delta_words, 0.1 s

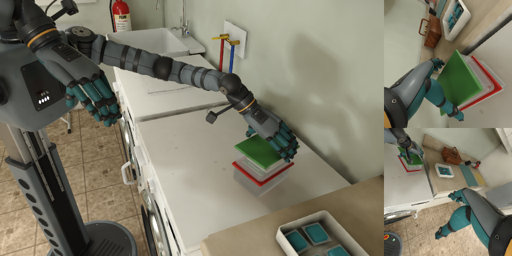R -201 292 474, 0 100 0, 91 0 -41, 96, tips 15 -12 123, 21 106 124, 4 106 125, -13 107 122, -28 104 102. L 229 515 624, 37 90 21, -59 5 81, 96, tips 18 28 114, 21 -121 115, 4 -120 117, -13 -118 115, -28 -113 95. Camera 646, 0 58 81, 100 -1 0

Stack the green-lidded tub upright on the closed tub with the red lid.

R right 0 tipaway 0 L left 2 up 16 away 1 tipaway 0t497500499i500500500m500498499r500496497l499495496
